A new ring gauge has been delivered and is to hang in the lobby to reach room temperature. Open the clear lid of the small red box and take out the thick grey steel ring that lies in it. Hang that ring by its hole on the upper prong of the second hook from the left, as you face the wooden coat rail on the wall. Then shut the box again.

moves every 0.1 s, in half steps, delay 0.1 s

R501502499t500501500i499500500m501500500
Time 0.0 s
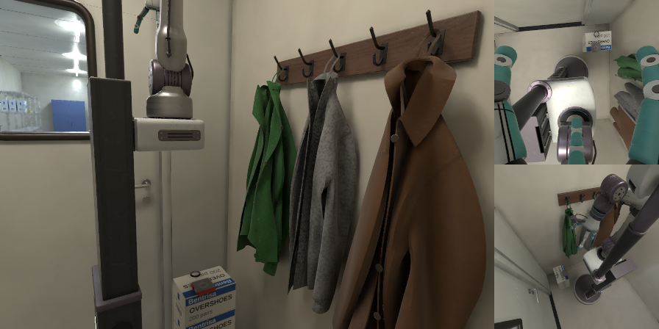C509 R422428497484592535598518497119t500431623i559534623m441534623e453400431

R501510504501498499500t500503501i496498502m504498502
R499522516500494497500t500508502i490494503m510494503
R497544531500488492500t500502501i497498501m503498501
R497566548500480489500t500512502i484491503m516491503
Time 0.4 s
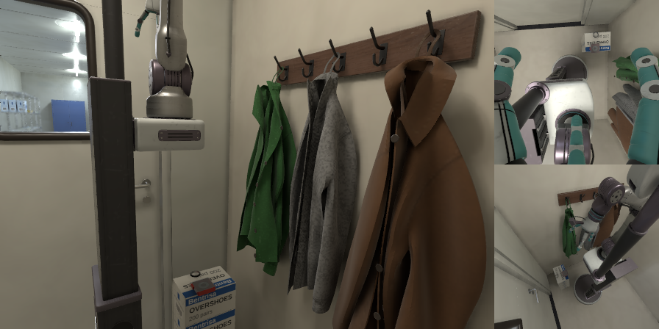C509 R421431499484593534599517500111t500436625i554531625m446531625e453400431

R499584555503474486500t500501499i501501498m499501498
R503594554506472486500t500500498
R509602548507470487500t500498498i505503497m495503497
R512606542510470487500t500502499i500500498m500500498
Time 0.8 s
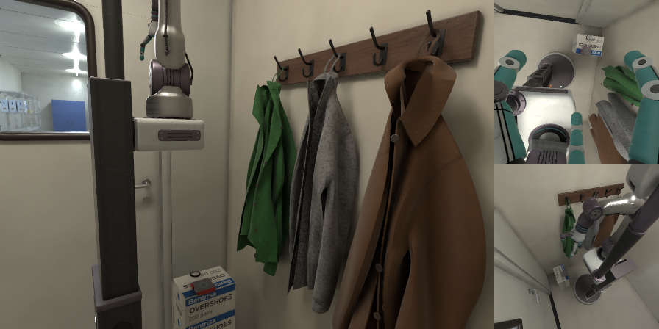C509 R421449510487594533598507518106t500439624i552530625m448530625e449399438

R516608538510472487500t500505500
R519608535510472487500t500506499i496498499m504498499
R521608530510472487500t500504500i496498500m504498500
R523610525508470486500t500503500i495497500m505497500
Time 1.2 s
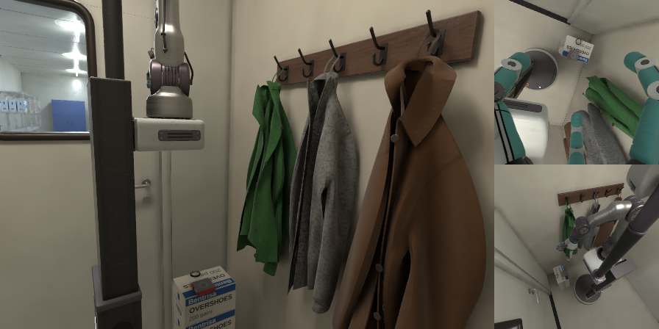C509 R423468517489593535593498536100t500444623i550529623m450529623e446399446

R524612524508470486500t500508500i495497500m505497500
R526612522508472486500t500509500i495497500m505497500
R526612520508472486500t500508500i496498500m504498500
R526612517507472484500t500506500i495497500m505497500
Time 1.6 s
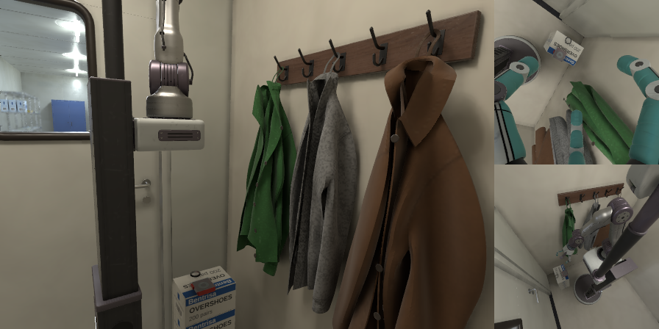C509 R428494523491592538581485556085t500453623i543525623m457525623e443401460

R527612515507472484500t500505500
R528614514507472484500t500505500i495497500m505497500
R528614511504474484500t500506500i496497500m504497500
R528614508504474484500t500506500i495497500m505497500
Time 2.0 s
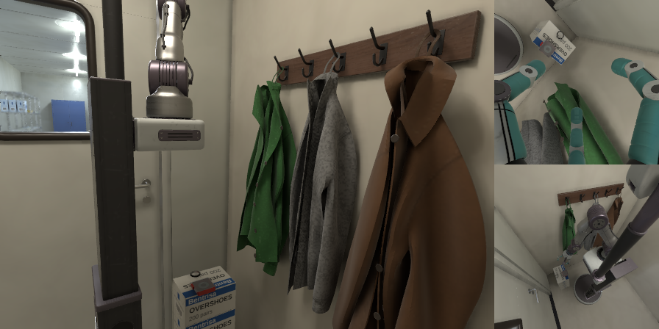C509 R432514526493591540568475569074t500458623i539523623m461523623e440410482

R530612507504472484500i496497500m504497500
R531612505503472483500t500503500i496497500m504497500
R530614504501474484500t500502500i496498500m504498500
R530614501501474484500i496498500m504498500
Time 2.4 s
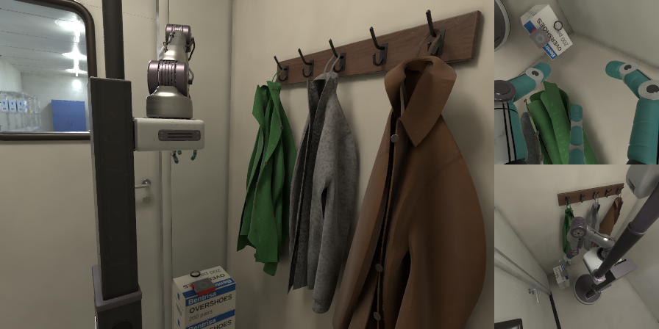C509 R438540529496591540547466581062t500464623i534519623m466519623e439429502

R528610500501472484500t500509498i490494498m510494498
R528604497501474484500t500501500i499499500m501499500
R524586496501480487500t500499500i500500501m500500501
R516560496500486492500i503501501m497502501
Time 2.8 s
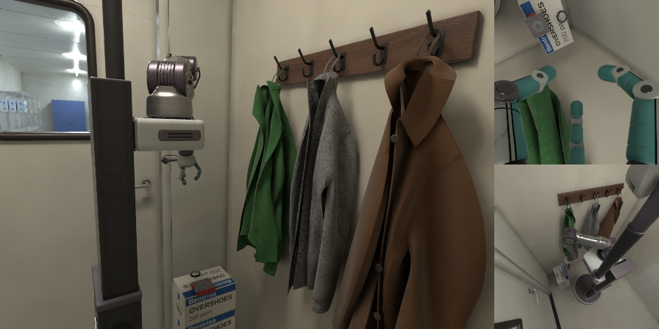C509 R443562529498592540527462588050t500469623i528516623m472516623e442452514

R508534497500492494500t500498500
R506514497
hold
R501500499500500500500
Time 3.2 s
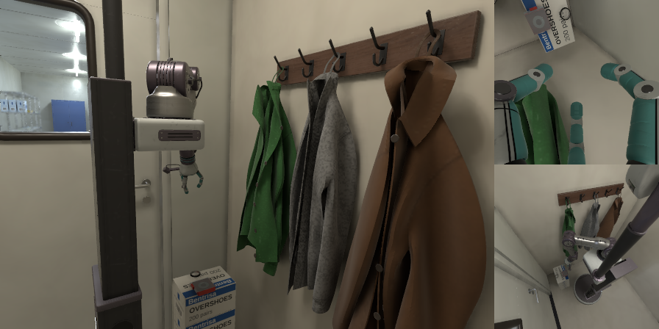C509 R444568529499592540522461590055t500466623i530517623m470517623e444461516

hold
R501504499
R501508499e500506500
R501514499e500512500
R501522499e500520500
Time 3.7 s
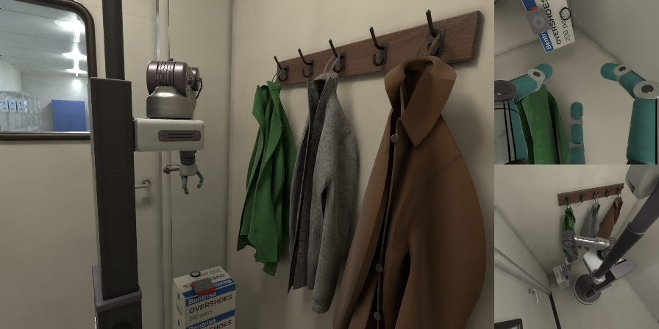C509 R444569529499592540521461590055t500466623i530517623m470517623e444461516

R501528499e500526500
R503534497e500532500
R503540497e500538500
R501546499e500544500
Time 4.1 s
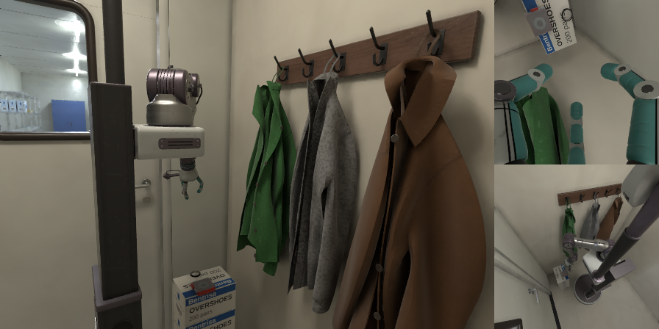C509 R444574529499592540521461590055t500466623i530517623m470517623e444467516

R501550499e499548501
R500542497e500540500
R501538499e500536500
R501536499e501536499
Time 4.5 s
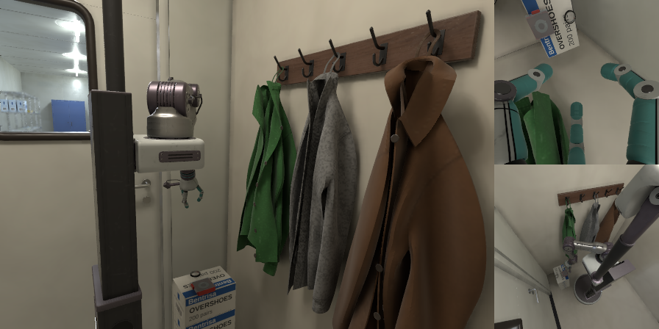C509 R445584529499592540521461590055t500466623i530517623m470517623e444476516

R501542499e500540500
R501540499e500538500
R501534499e501534499
R501536499e499536499
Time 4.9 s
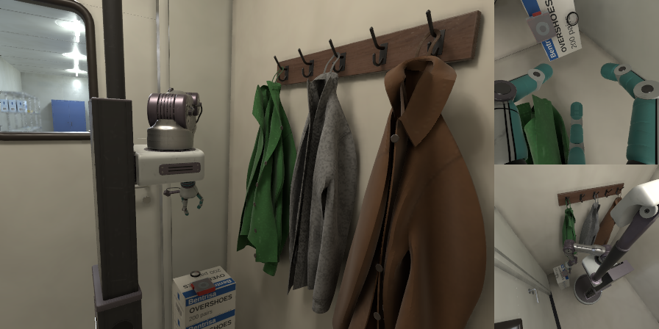C509 R445593529499592540521461590055t500466623i530517623m470517623e444485516

R500544497e500542500
R501544499e500542500
R501540499e500538500
R501536499e500534500
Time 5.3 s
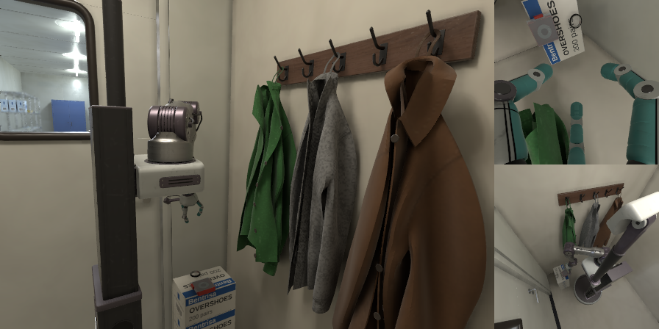C509 R445601529499592540521461590055t500466623i530517623m470517623e444493516

R501534499e500532500
R501532499e501532499
R501536499e501536499
R500544497e500542500
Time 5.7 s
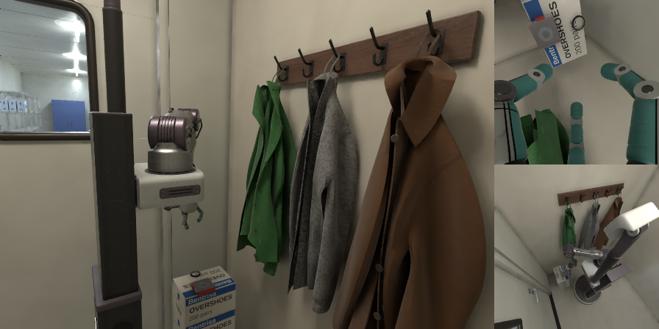C509 R445608529499592540521461590055t500466623i530517623m470517623e444500516

R501542499e500540500
R501540499e500538500
R501536499e501536499
R501538499e501538499
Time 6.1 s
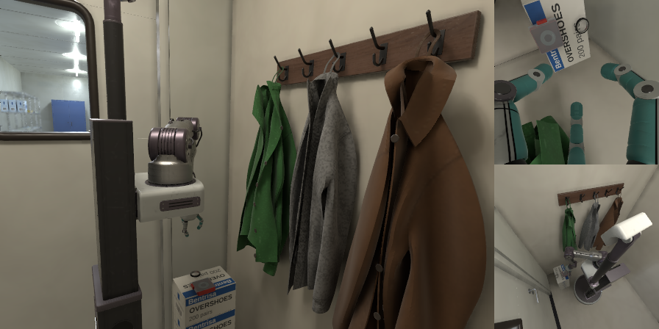C509 R445617529499592540521461590055t500466623i530517623m470517623e444508516

R501544499e500542500
R501542499e500540500
R501540499e500538500
R501538499e500534500
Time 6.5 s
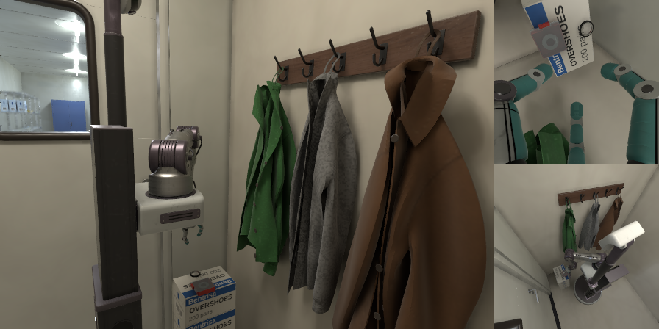C509 R445624529499592540521461590055t500466623i530517623m470517623e444516516

R501538499e500536500
R501536499e500534500
R500534497e499532499
R500540497e499538499
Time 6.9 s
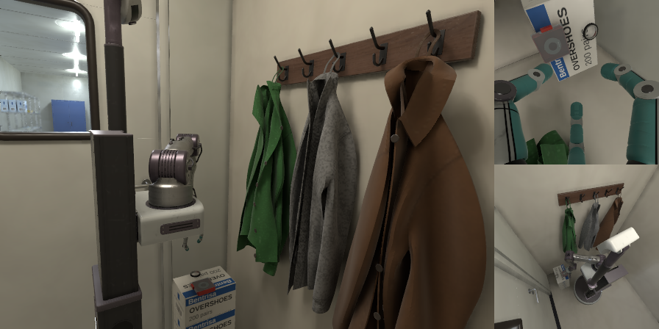C509 R445632529499592540521461590055t500466623i530517623m470517623e444524516

R500546500e500542500
R501546501e500544500
R501542499e500540500
R500542497e500540500
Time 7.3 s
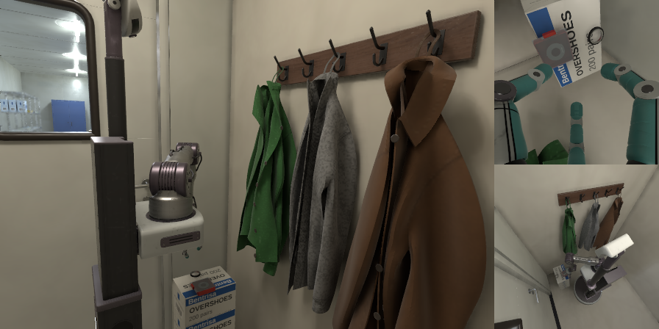C509 R445641529499592540521461590055t500466623i530517623m470517623e444533516

R501538499e500536500
R501536499e500534500
R501534499e500532500
R501534499e500532500
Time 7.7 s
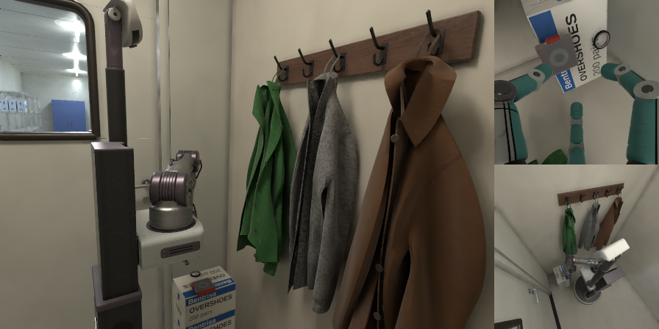C509 R445649529499592540521461590055t500466623i530517623m470517623e444541516

R501532499e499530499
R501538499e500536500
R501538499e500536500
R500534500e500532500
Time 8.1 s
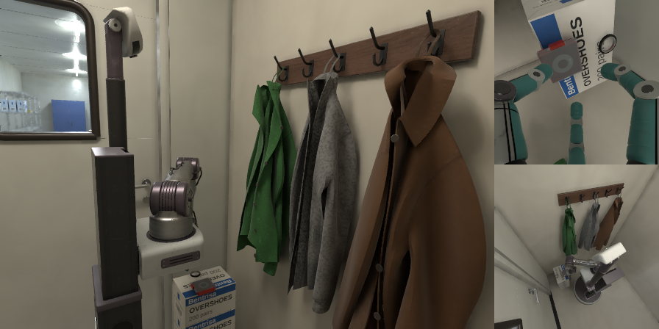C509 R445656529499592540521461590055t500466623i530517623m470517623e444548516

R501530499e499528499
R501534499e499532499
R501538499e499536499
R500534500e499532499
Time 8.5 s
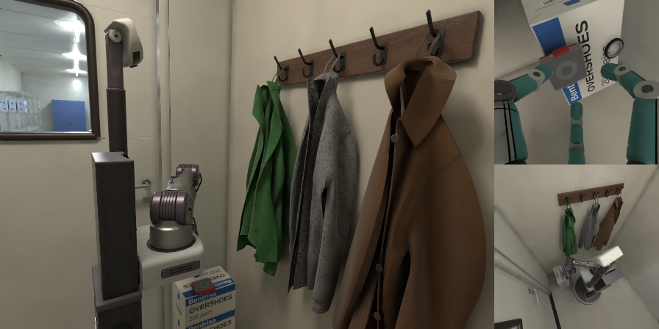C509 R445663529499592540521461590055t500466623i530517623m470517623e444554516

R500526500e499524499
R501520499e499518499
R501514499
R501508499
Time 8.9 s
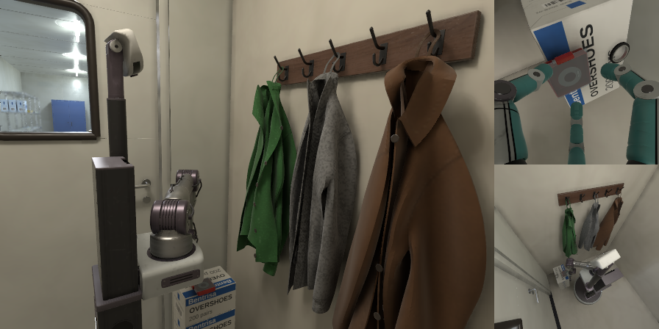C509 R445668529499592540521461590055t500466623i530517623m470517623e444560516

hold
hold
hold
R497518503510496499500
R493534507518490498500
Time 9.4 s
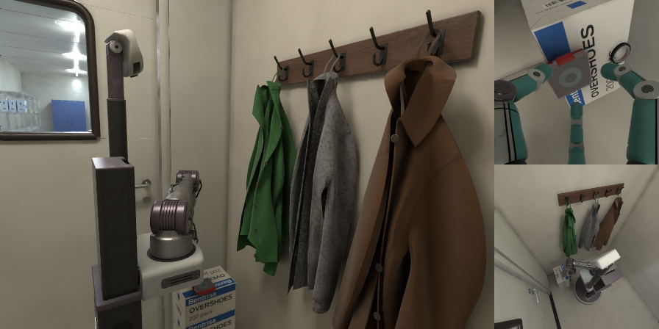C509 R445668529499592540521461590055t500466623i530517623m470517623e444561516

R489546514525486497500
R489554517530484496500
R492554517530486496500
R497550514525490494500
